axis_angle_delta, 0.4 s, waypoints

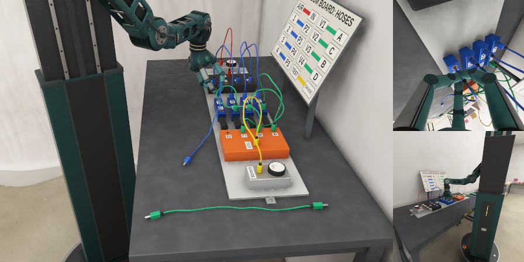R -69 445 79, 57 19 -80, 75 28 60, 3, tips 0 -3 148, 12 7 151, -11 6 152. Base. Camera 906 -169 647, -74 40 -54, 48 88 0

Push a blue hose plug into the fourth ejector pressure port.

position: 0.2 0.1 -1.5; rotation: 0.31 0.86 0.40 0.1; gripper: 1.9; thumb: 0.0 -0.2 0.1; index: -3.5 -1.2 -2.8; middle: 3.7 -1.3 -3.0
base: 0.0 0.0 0.0
